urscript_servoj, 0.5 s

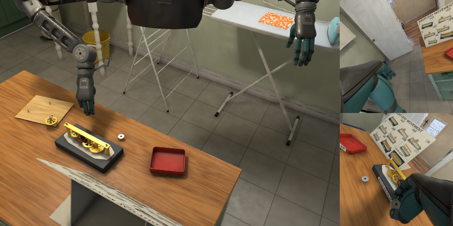R joints 92 79 -123 134 -152 53 -103, 419 -277 97, 0 0 -100, 100 5 0, 18, tips 15 31 123, 23 64 125, 6 64 125, -11 43 56. L joints 55 121 -44 127 103 -56 17, 381 467 377, 0 0 -100, -100 0 0, 96, tips 15 12 123, 21 -106 124, 4 -106 125, -13 -107 122. Torso joints 495. Base. Camera 1291 45 906, -73 0 -68, -3 100 3
servoj([1.6023, 1.3734, -2.1432, 2.3398, -2.6451, 0.9203, -1.7977]) # right
rq_move(208) # right
set_thumb([0.015, 0.031, 0.123]) # right
set_index([0.023, 0.064, 0.125]) # right
set_middle([0.006, 0.064, 0.125]) # right
set_ring([-0.011, 0.043, 0.056]) # right
servoj([0.9652, 2.1176, -0.7653, 2.2250, 1.7994, -0.9687, 0.2882]) # left
rq_move(0) # left
set_thumb([0.015, 0.012, 0.123]) # left
set_index([0.021, -0.106, 0.124]) # left
set_middle([0.004, -0.106, 0.125]) # left
set_ring([-0.013, -0.107, 0.122]) # left
set_torso([0.495])
set_base([0.000, 0.000, 0.0000])

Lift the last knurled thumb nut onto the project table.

servoj([1.4338, 1.2750, -2.1516, 2.2341, -2.8459, 0.8633, -1.6317]) # right
rq_move(247) # right
set_thumb([0.017, 0.046, 0.119]) # right
set_index([0.022, 0.056, 0.123]) # right
set_middle([0.006, 0.056, 0.122]) # right
set_base([0.000, 0.000, -0.0001])
